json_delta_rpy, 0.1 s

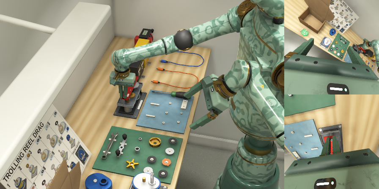R 577 -278 123, 0 1 -100, 95 -31 0, 8. L 391 306 518, 66 -18 -73, -2 -98 22, 110. Base. Camera 636 1298 1396, -7 -77 -63, -99 10 -1

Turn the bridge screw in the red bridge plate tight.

{"right": {"grip": 0.21}}
